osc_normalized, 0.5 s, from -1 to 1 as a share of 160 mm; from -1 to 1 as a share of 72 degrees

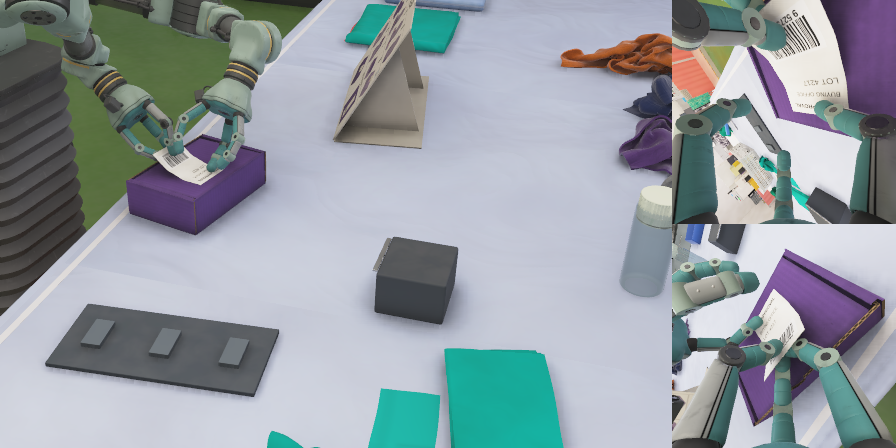R 497 27 894, 78 -10 -62, -62 0 -78, 0, tips 0 -10 145, 4 1 145, -6 1 145. L 588 4 914, -9 -70 -71, -13 72 -69, 78, tips 0 45 146, 41 -24 147, -41 -24 146. Base. Camera 1358 -1268 1656, -32 80 -51, 92 39 3

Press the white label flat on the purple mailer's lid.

[0.000, 0.000, 0.000, 0.000, 0.000, 0.000, 0.79, 0.000, -0.122, 0.030, 0.144, 0.087, 0.045, -0.124, 0.071, 0.048, 0.000, 0.000, 0.000, 0.000, 0.000, 0.000, -0.19, 0.000, 0.019, 0.004, 0.000, 0.000, 0.000, 0.000, 0.000, 0.000, 0.000, 0.000, 0.000]
